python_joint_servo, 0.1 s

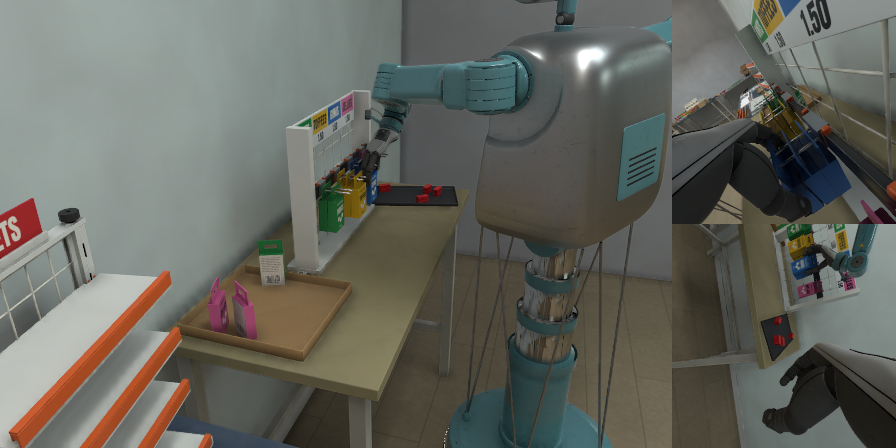R joints 39 101 -81 120 -37 -6 71, 358 -438 152, 44 -28 -85, 59 80 4, 24, tips 15 20 124, 15 74 126, 6 43 74. L joints 89 -2 -114 53 -92 108 -2, 508 135 176, 13 14 -98, 51 -86 -6, 69, tips 15 -5 125, 24 -89 126, 7 -89 126. Torso joints 376. Base. Camera -626 1159 703, 72 -57 -40, -63 -78 -4
right.servo_j([0.689, 1.757, -1.421, 2.101, -0.654, -0.111, 1.234])
right.gripper.move(0.024)
right.move_thumb(0.015, 0.020, 0.124)
right.move_index(0.015, 0.074, 0.126)
right.move_middle(0.006, 0.043, 0.074)
left.servo_j([1.560, -0.035, -1.990, 0.925, -1.607, 1.877, -0.027])
left.gripper.move(0.069)
left.move_thumb(0.015, -0.005, 0.125)
left.move_index(0.024, -0.089, 0.126)
left.move_middle(0.007, -0.089, 0.126)
torso.move(0.376)
base.move(0.000, 0.000, 0.000)

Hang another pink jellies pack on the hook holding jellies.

right.servo_j([0.692, 1.757, -1.424, 2.101, -0.656, -0.110, 1.236])
right.move_thumb(0.016, 0.019, 0.124)
left.servo_j([1.576, -0.019, -1.970, 1.039, -1.581, 1.899, 0.070])
left.gripper.move(0.068)
left.move_thumb(0.015, -0.006, 0.125)
left.move_index(0.024, -0.088, 0.126)
left.move_middle(0.007, -0.088, 0.126)
